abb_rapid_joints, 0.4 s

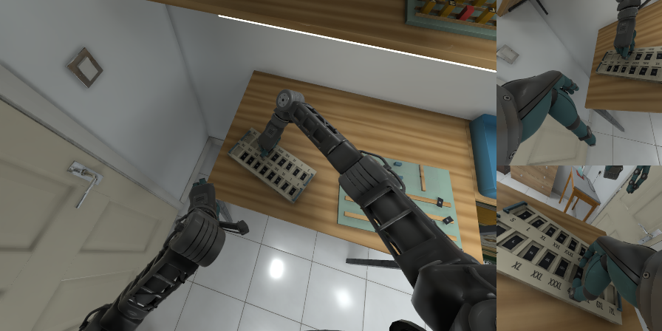R joints 49 18 -43 43 77 -94 -112, 563 -197 23, 0 0 -100, -54 84 0, 18, tips 17 22 108, 18 64 109, 7 45 63, -10 43 55. L joints 15 20 -51 136 -6 -106 52, 368 48 179, 0 0 -100, -100 0 0, 96, tips 15 12 123, 21 -106 124, 4 -106 125, -13 -107 122. Torso joints 556. Base. Head -15 66. Camera 217 -16 757, 39 -11 -92, -27 -96 0
T_ROB_R: MoveAbsJ [49.1,18.3,-42.9,43.3,76.8,-93.8,-111.7], vmax, fine, tool0;
T_ROB_R: g_MoveTo 17.5;
T_ROB_R: Set_thumb [17.0,22.2,107.6];
T_ROB_R: Set_index [17.8,64.3,108.7];
T_ROB_R: Set_middle [6.7,45.1,63.1];
T_ROB_R: Set_ring [-10.0,43.1,55.3];
T_ROB_L: MoveAbsJ [14.6,20.1,-51.1,135.8,-5.8,-106.5,52.0], vmax, fine, tool0;
T_ROB_L: g_MoveTo 96.0;
T_ROB_L: Set_thumb [15.0,12.0,123.1];
T_ROB_L: Set_index [21.1,-105.6,124.2];
T_ROB_L: Set_middle [4.0,-106.2,125.3];
T_ROB_L: Set_ring [-12.6,-106.9,121.5];
Set_torso [556.1];
Set_base [0.0,0.0,0.0];
Set_head [-15.4,66.4];

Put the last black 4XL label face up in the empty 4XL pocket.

T_ROB_R: MoveAbsJ [48.4,18.1,-42.6,42.9,76.6,-92.3,-111.1], vmax, fine, tool0;
T_ROB_R: g_MoveTo 2.4;
T_ROB_R: Set_thumb [16.6,24.9,105.8];
T_ROB_R: Set_index [18.8,57.7,105.9];
T_ROB_R: Set_middle [6.7,44.3,63.6];
T_ROB_R: Set_ring [-9.9,42.2,55.8];
Set_base [0.1,0.0,0.0];
